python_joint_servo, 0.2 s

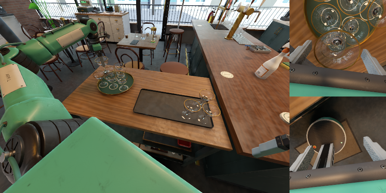R joints 113 60 -80 140 -61 100 -97, 350 -223 281, 0 -1 -100, 0 -100 1, 110. L joints 128 80 -119 82 94 -98 -30, 533 667 220, 1 0 -100, -50 -87 0, 110. Torso joints 621. Base. Camera 143 51 563, 57 36 -74, 53 -85 0
right.servo_j([1.967, 1.055, -1.390, 2.447, -1.056, 1.741, -1.686])
right.gripper.move(0.110)
left.servo_j([2.234, 1.401, -2.073, 1.427, 1.649, -1.708, -0.517])
left.gripper.move(0.110)
torso.move(0.621)
base.move(0.000, 0.000, 0.000)

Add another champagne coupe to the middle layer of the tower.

right.servo_j([1.966, 1.055, -1.389, 2.448, -1.056, 1.741, -1.686])
left.servo_j([2.246, 1.395, -2.060, 1.419, 1.650, -1.733, -0.518])
